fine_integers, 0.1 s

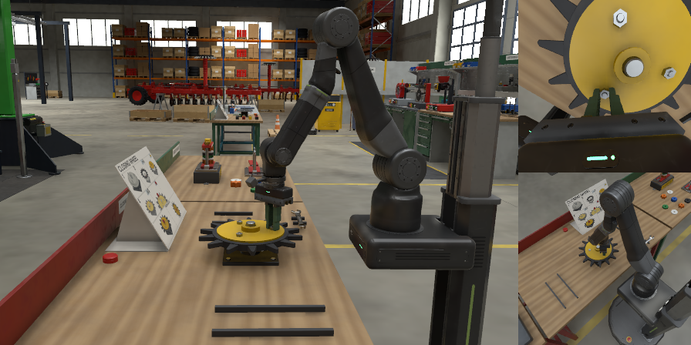R 425 4 94, 0 0 -100, 72 -69 0, 16. Base. Camera 491 1293 510, -2 -98 -19, -100 2 1
42457,355,9437,28869,12316,0,1587,0,0,0

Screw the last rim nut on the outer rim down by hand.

42443,349,9599,29423,10872,108,2787,-6,14,5
